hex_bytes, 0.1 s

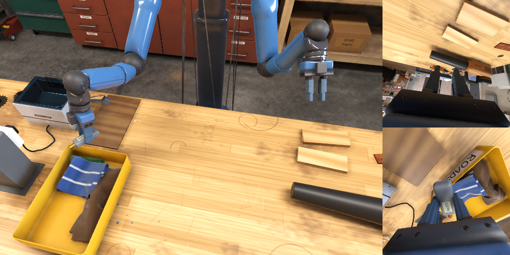R -419 779 597, -14 96 -22, 67 -7 -74, 35. L 401 685 665, 1 71 -71, 100 0 2, 30. Camera 1799, -3 78 62, 100 4 0

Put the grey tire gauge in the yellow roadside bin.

7A783D8217F2812718A97800800800800800800ADB
